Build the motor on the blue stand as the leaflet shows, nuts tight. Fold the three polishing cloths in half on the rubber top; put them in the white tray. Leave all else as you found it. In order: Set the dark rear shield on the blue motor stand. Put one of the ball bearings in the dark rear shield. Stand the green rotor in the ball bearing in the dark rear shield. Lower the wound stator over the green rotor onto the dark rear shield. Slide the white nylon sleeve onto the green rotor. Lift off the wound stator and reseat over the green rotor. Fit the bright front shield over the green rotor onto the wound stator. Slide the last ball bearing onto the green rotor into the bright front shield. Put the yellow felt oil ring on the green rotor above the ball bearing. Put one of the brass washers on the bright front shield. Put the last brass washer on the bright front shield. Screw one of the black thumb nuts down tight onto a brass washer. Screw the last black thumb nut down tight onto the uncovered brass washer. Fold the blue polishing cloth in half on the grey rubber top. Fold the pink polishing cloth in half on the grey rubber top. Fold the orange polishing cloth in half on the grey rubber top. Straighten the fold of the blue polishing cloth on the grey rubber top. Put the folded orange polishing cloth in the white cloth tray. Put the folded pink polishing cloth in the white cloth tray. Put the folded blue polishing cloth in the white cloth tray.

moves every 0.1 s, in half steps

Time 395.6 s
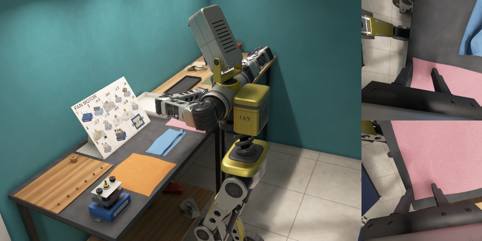C528 R535743708499600501413499550049e601658712 L511743666499600501413498549051e467675609

R500502500500500500495 L500504500500500500490
R498502502 L498504502
R496502502500500500490 L498504502498500500495
R496502504500500500490 L496504504
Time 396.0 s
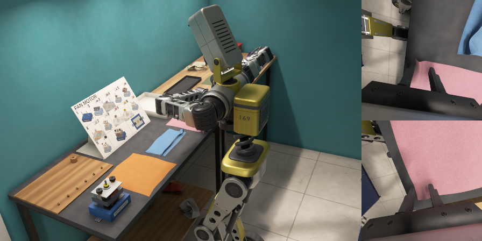C528 R534743709498600501413498550034e600658712 L510743666498600501413498549036e468675610

R496504504498500500496 L494504503500500498494
R494504505 L492504503500500498500
R494502505500500500493 L494504503500500500494
R492502505 L492504505
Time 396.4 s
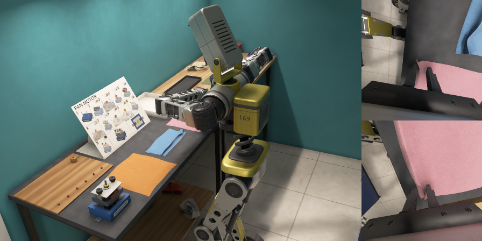C528 R533743709498600501413498550023e600659712 L509743667498600501413498549024e468675609

R494502505500500498495 L492504503500500500495
R492502505 L490504505
R492502505500500500494 L492504505500500500493
R492502505 L490502505
